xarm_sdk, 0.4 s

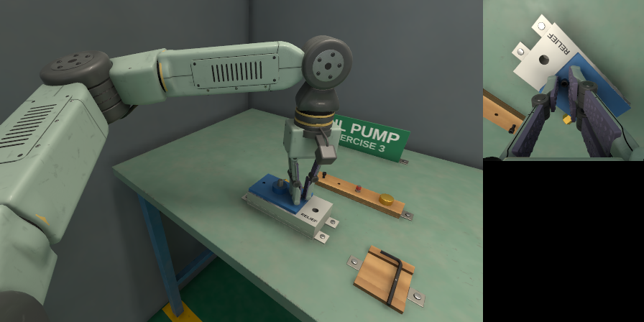R 616 -251 67, 0 1 -100, -20 98 1, 13. Camera 221 -183 373, 85 12 -52, 13 -99 -1
arm.set_servo_cartesian([616.2, -251.2, 66.5, 179.7, 0.0, -168.4])
arm.set_gripper_position(92)

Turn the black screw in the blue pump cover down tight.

arm.set_servo_cartesian([616.5, -250.9, 67.5, 180.2, 0.3, -118.1])
